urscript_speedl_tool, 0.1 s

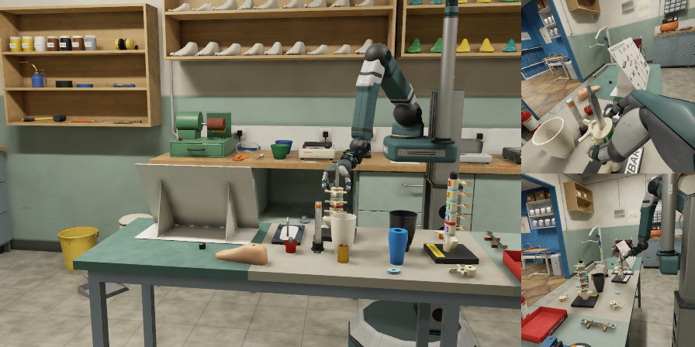R 271 374 1714, 2 64 -77, -99 11 6, 38, tips 15 10 124, 15 83 126, 6 44 74. Base. Camera 546, 0 18 98, 100 0 0

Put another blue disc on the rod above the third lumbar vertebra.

speedl(in_tool([0.042, -0.012, -0.050, 0.00, 0.00, 0.00]), a=5)
rq_move(154)
set_thumb([0.000, 0.000, 0.000])
set_index([0.000, 0.000, 0.000])
set_middle([0.000, 0.000, 0.000])
set_base([0.000, 0.000, 0.00])
